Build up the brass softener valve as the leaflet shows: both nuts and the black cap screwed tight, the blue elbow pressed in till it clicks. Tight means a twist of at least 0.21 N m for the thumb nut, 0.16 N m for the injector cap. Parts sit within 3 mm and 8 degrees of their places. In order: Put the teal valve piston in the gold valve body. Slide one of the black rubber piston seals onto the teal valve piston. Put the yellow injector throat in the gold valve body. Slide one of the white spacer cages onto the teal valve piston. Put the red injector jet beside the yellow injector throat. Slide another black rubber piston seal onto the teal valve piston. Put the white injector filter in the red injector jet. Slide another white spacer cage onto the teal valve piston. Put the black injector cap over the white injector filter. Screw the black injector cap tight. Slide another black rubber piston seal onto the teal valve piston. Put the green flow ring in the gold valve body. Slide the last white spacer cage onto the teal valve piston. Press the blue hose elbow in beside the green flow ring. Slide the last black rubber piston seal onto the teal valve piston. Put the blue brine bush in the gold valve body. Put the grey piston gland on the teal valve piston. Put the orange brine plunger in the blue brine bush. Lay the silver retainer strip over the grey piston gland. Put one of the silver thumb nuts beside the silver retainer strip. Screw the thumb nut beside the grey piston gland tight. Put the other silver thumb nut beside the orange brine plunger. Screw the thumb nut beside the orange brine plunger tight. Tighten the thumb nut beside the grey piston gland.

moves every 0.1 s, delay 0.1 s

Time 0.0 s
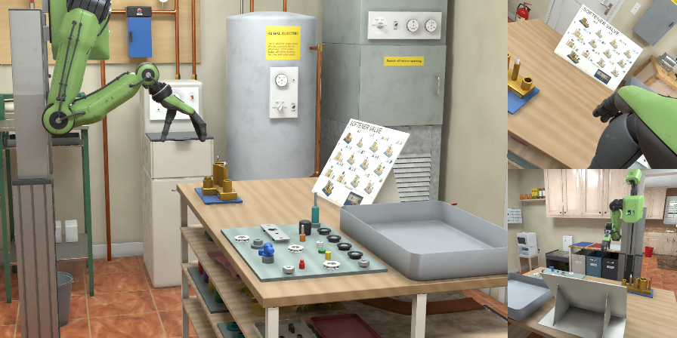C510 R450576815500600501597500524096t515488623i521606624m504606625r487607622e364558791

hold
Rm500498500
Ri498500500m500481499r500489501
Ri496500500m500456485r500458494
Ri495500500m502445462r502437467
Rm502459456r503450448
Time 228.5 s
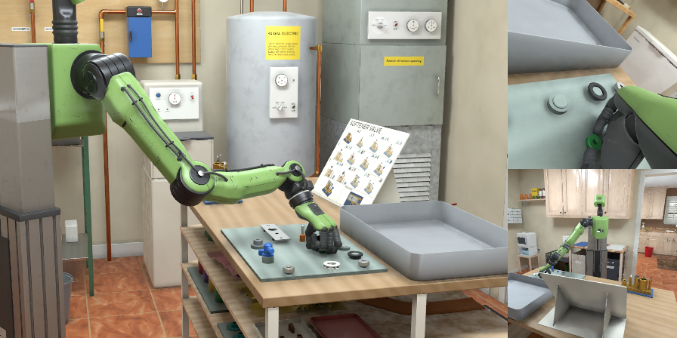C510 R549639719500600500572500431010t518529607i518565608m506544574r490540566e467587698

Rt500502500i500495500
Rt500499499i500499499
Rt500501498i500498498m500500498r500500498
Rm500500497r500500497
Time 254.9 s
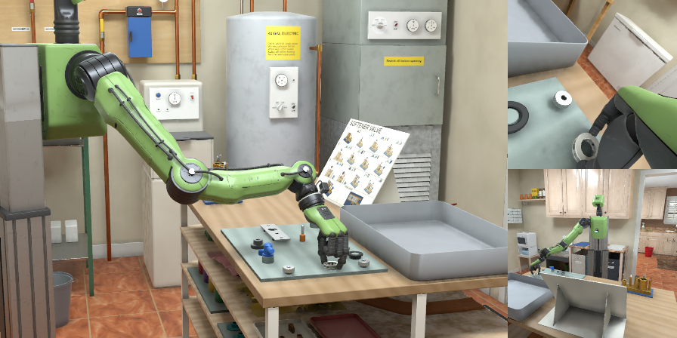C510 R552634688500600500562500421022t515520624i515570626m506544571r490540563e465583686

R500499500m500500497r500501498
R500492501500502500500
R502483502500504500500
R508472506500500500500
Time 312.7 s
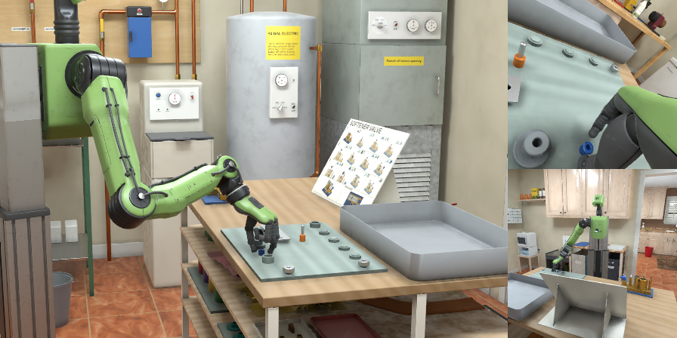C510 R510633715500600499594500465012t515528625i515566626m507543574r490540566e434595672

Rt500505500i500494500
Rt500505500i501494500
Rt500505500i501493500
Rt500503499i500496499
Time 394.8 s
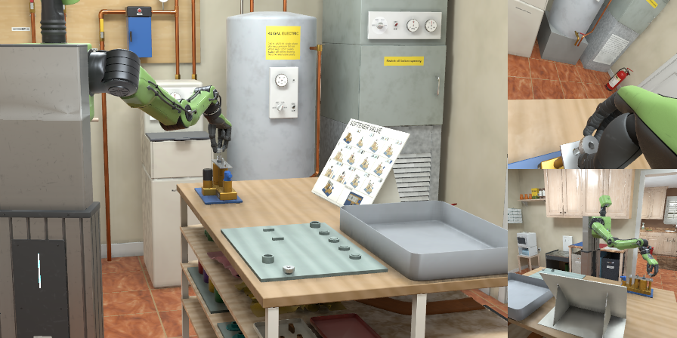C510 R473601918501600498549502587022t516528624i524564625m506565625r490542559e444560826

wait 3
R499500500
R498500501
hold
hold
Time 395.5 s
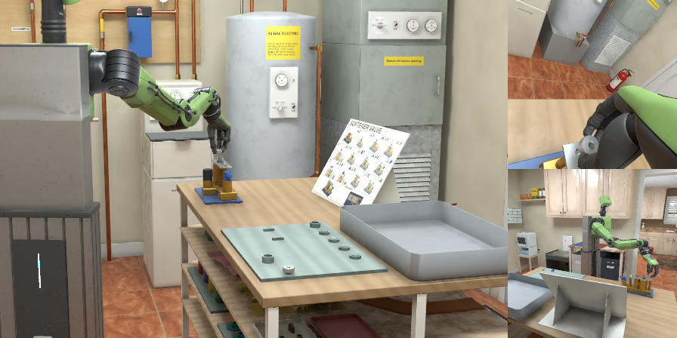C510 R472601918501600498548501588022t516528624i524564625m506565625r490542559e443560826

hold
R501500501
R501502501500499500500t499506499
R501503501
R500504500
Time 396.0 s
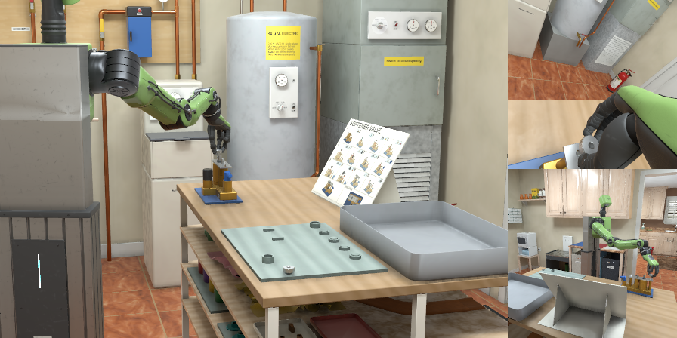C510 R473602919501600498547501588022t515527625i524564625m506565625r490542559e443559827

R499505500
R499506500
R500505500
R500504500
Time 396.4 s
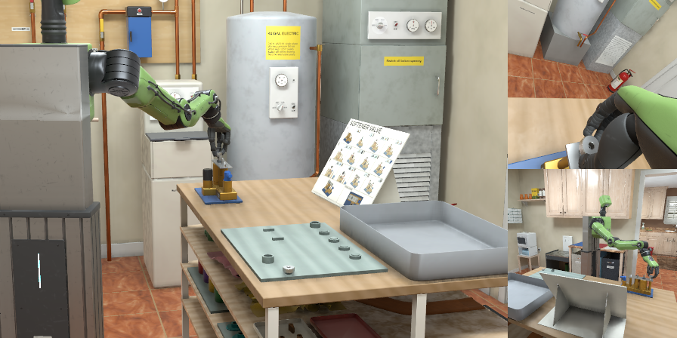C510 R472604919501600498547501588022t515527625i524564625m506565625r490542559e443559827

R500503500
hold
hold
hold
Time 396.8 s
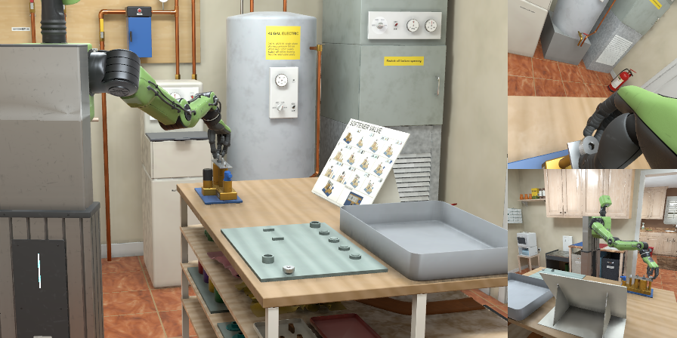C510 R473606919501600498547501588024t514526625i524564625m506565626r490542559e443559827

Rt500503499i500499500m500499500
Rt500501500i500501500m500500501
Rt500499500i500502500m500502500
Rt500497500i500503500m500503500
Rt500497500m500503499
hold
Ri500501500m500501500r500499503
Ri500502500r500499505
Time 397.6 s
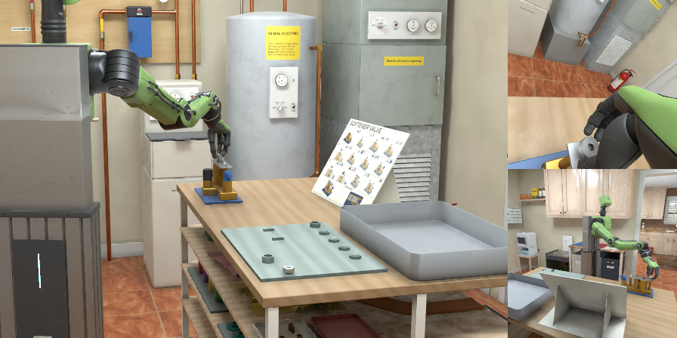C510 R473605919501600498547501588029t514523625i524567625m506568625r490542559e443559827

R496500501500500501500t501501499r500499505
R490500505502502503500r500499504
R484499503503502503500t501501500
R483499495
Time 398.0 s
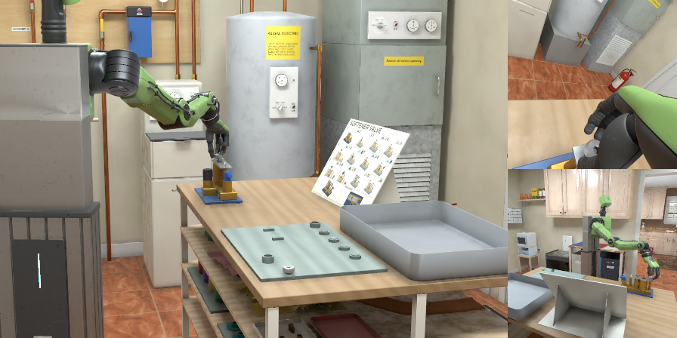C510 R469605920498600500549501587029t515524624i524569625m506569625r490540565e442560827

R493500490500500499500r500500501
R510501489498500498500m501499500
R520501491497500497500m500496499
R521501493m499493498
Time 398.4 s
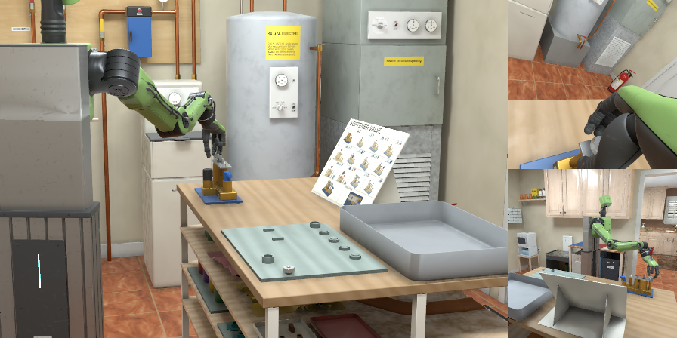C510 R470605917501600499548500588033t515525625i524569625m508576627r490540566e443564824

R519501500499501499500m499491498
R521500509i499498500m499493498
R514499513501500501500i499498500m500499500
R497499510501500502500m500501500
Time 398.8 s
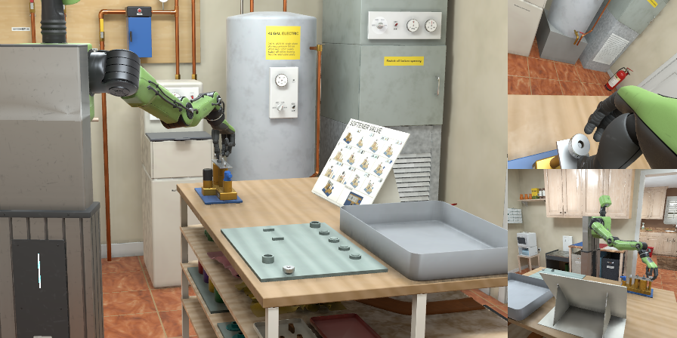C510 R478605920501600499549501587031t514522625i524569625m506567625r490540566e445554828

R484500509502500503500m500502500
R480500513503500504500t504505499m500502500
R480500512t508507499
R483500502t508512499
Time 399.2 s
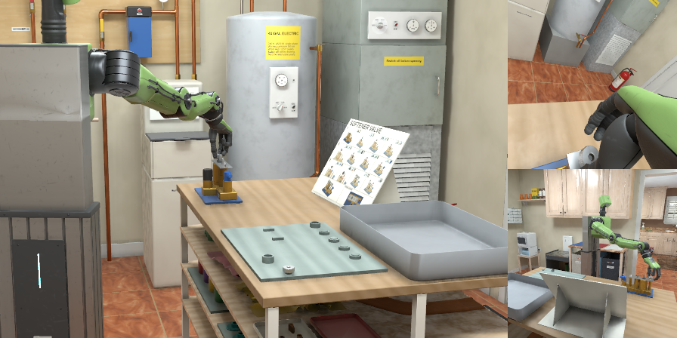C510 R472605923496600501549501587037t512517625i524569625m506569625r490540566e443551830

R487502489500500499500
R489501483499500499500t499501500
R496499483499500499500t498498500
R509499488498500497500
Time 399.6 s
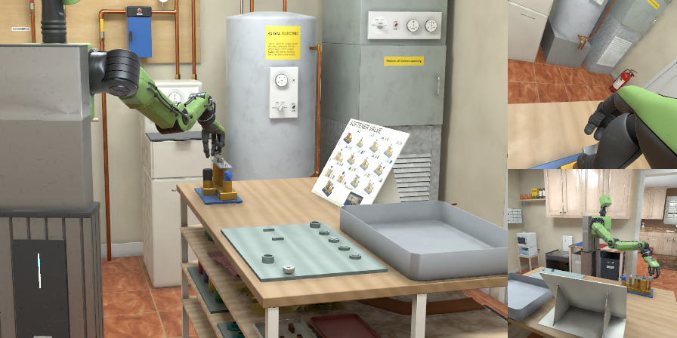C510 R466605918498600501549500587030t516526624i524569625m507572626r490540566e441565825

R519501492497500497500m500497500
R522501494498501497500m499493499
R521501499m498491498
R521500507m499492498
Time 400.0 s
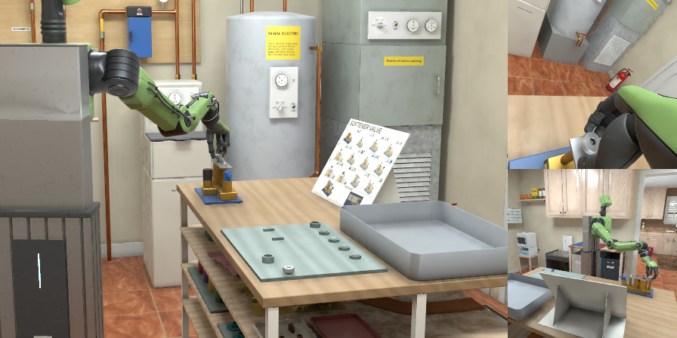C510 R474606917502600499549500587030t515525624i524571626m506569625r490540566e444563825

R515499513500500501500m500498500
R498499511501500502500m500502501
R485499509502500503500
R480500512503500504500m500502500
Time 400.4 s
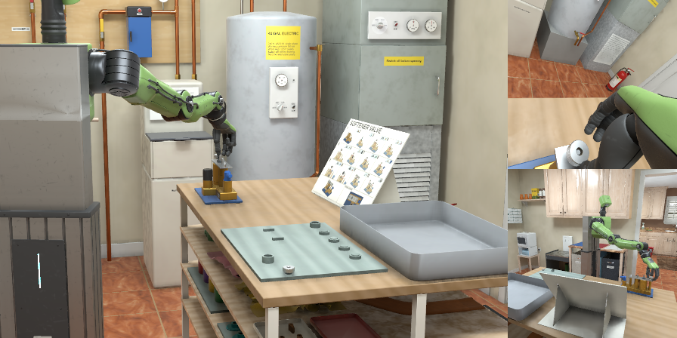C510 R475606921499600499549501587035t508519624i524569625m506569626r490540566e444553829

R480500512t508507500
R482500503t509511500
R486502491t505509500
R488501484499500499500t500501500
